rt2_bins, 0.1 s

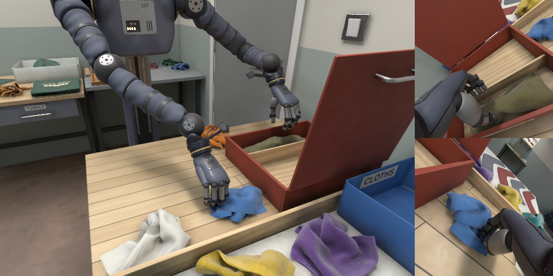R 666 66 815, 4 1 -100, 99 15 4, 0, tips 14 49 119, 19 54 124, 4 51 124, -12 51 122, -28 53 109. L 504 394 928, 0 0 -100, -100 -8 0, 50, tips 15 -14 124, 21 -79 125, 4 -79 125, -13 -79 122, -27 -82 110. Base. Camera 1165 -195 1304, -81 37 -46, 41 91 1

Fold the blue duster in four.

0 124 126 128 128 128 128 255 128 128 128 128 128 128 128 128 128 128 128 128 128 128 128 128 128 128 128 128 128 122 128 128 128 128 128 128 128 128 128 128 128 128 128 128 128 128 128 128
